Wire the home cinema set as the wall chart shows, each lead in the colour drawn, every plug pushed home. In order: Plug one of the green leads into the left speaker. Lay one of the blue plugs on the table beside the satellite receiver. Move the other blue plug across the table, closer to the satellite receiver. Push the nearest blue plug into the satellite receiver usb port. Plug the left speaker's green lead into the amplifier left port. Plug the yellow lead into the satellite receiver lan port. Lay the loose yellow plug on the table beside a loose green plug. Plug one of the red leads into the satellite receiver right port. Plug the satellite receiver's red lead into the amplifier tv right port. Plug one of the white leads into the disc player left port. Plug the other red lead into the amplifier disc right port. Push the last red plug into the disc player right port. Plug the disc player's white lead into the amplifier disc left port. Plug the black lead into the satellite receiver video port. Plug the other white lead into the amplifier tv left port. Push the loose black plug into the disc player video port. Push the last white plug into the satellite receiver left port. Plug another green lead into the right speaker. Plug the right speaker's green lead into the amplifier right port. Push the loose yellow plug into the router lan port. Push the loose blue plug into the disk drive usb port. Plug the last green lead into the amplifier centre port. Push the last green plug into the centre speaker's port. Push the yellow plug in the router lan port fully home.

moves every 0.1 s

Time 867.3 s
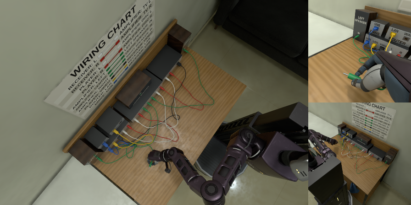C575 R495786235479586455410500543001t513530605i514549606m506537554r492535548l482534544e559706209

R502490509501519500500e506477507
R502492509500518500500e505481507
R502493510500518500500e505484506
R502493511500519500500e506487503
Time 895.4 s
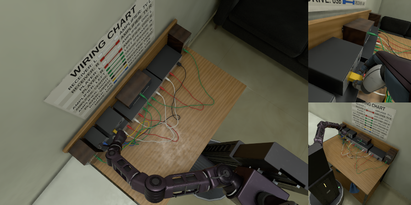C575 R445778278461587531561500579002t510529604i513551605m506537558r492533551l483533547e501714214

R494500500
Rt506525488m500500498r500500498l500500498
Rm500500498r500500498
hold
Rt507524489i506471485m500500498r500501499l500501499
Rt505519492i504477490
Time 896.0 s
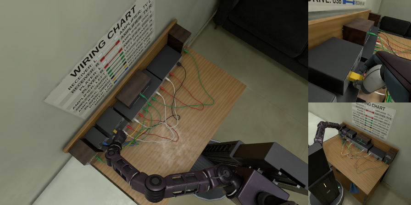C575 R444778278461587531561500579002t510530603i513552605m506537554r492534549l482534544e501715214

R496500501t502506498i501492498m500501500r499500500l501500500
R498500500t500499500i500501500m500500501r500499501l500499501
R499499500t500497500i499503500
R501499500t501495500i500504499
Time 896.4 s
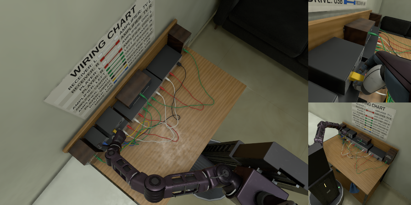C575 R443779278460587531561500579006t510528603i512555606m506537555r492533549l482533545e501714214

R503499499t502491500i500505499m500499503r500500502l500500502
R505498498t502493501m500499504r500501504l500500503
R505495498t502496501i500502500m500500505
R506492497m500500505r500500503
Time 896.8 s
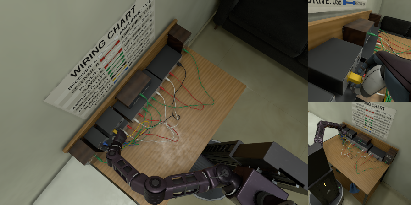C575 R445777277460586531561500580015t512520604i512559605m506537559r492534553l482533548e501713212

R509488495l501500501
R512484493r500500502l501500501
R514480492l500500501
R515479492l500500501
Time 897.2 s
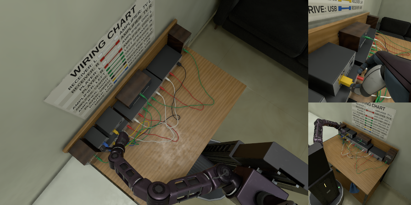C575 R450770274460586530560500580015t512520604i513559605m506536562r492533555l482533549e504706208

R510486495l500500501
Rl500500501
hold
R501500500
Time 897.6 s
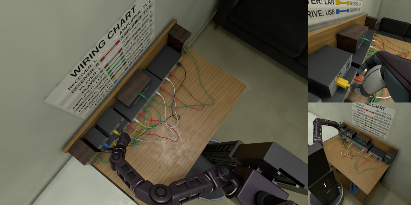C575 R451768273460586531561500580015t512520604i513559605m506536562r492534555l482533550e506703206

R503498497t500493500i500506500
R510495487t500486500i500513500
R517493474
R516494461i500507500e515488474
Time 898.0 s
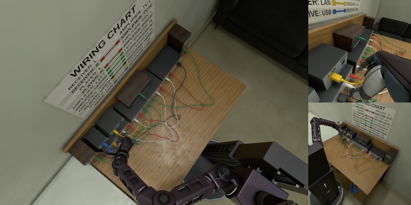C575 R456766266460586531560500580033t512508604i513571605m506536562r492534555l482533550e509700200

R510496452e515493472
R501499449
R495502448
R492504448
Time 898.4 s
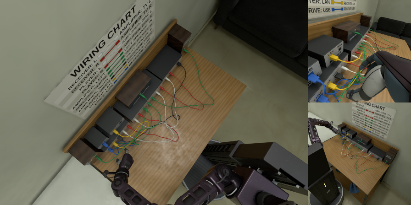C575 R455766244460586531561500580035t512506604i512572605m506536562r492534555l482533550e515700188

R491504449
R492503452
R493503456
R495502465
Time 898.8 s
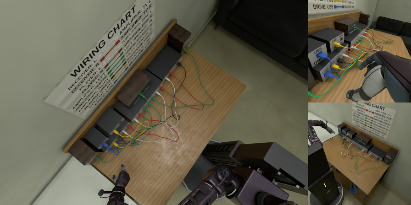C575 R452768223460586531561499579035t512506604i512572605m506536562r492534555l482533550e517706180

R496502475
R498500487
hold
hold
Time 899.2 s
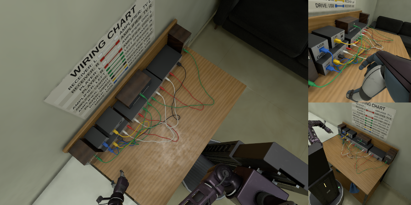C575 R451769218460586531561500580035t512506604i512572605m506536562r492534555l482533550e517708179

hold
hold
hold
hold
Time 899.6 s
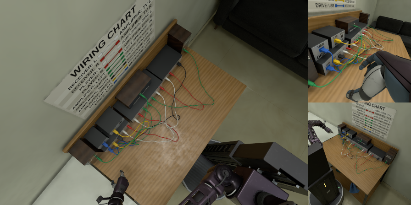C575 R451768218460586531561500580035t512506604i512572605m506536562r492534555l482533550e517708179

R501499501
hold
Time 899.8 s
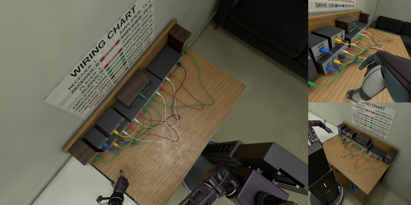C575 R450768219460586531561500580035t512506604i512572605m506536562r492534555l482533550e517708179

hold
hold
hold
hold
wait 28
done
